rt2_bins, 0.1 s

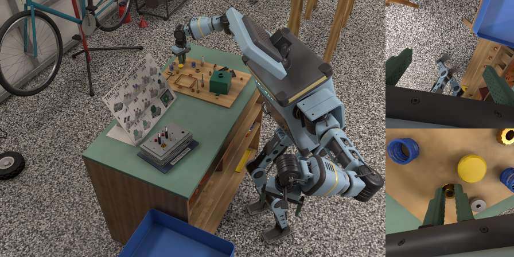R 280 -764 28, 0 0 -100, 95 30 0, 16. L 374 512 257, 0 0 -100, 70 -72 0, 110. Base. Camera 897 1117 1399, -24 -67 -70, -93 37 -4

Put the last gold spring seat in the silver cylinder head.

0 129 128 137 128 128 128 235 128 128 128 128 128 128 0 128 128 128
